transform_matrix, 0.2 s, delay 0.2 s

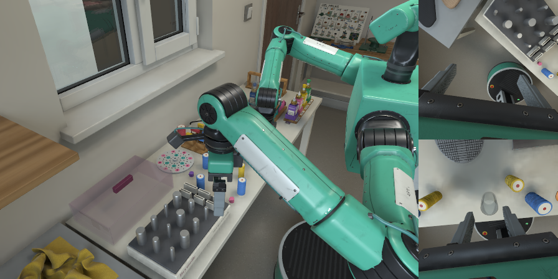R 432 32 87, 0 -1 -100, -10 -100 1, 51. L 419 556 314, 1 1 -100, 35 -94 -1, 110. Base. Camera 255 1016 783, 31 -77 -56, -93 -38 0
right matrix: 0.995 -0.096 0.005 0.432 -0.096 -0.995 -0.008 0.032 0.005 0.008 -1.000 0.087; gripper: 0.051
left matrix: 0.938 0.346 0.011 0.419 0.346 -0.938 0.015 0.556 0.016 -0.010 -1.000 0.314; gripper: 0.110
base: 0.000 0.000 0.000

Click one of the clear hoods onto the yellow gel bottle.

right matrix: 0.995 -0.096 0.005 0.434 -0.096 -0.995 -0.008 0.029 0.006 0.008 -1.000 0.044
left matrix: 0.938 0.346 0.011 0.420 0.346 -0.938 0.015 0.556 0.016 -0.011 -1.000 0.314
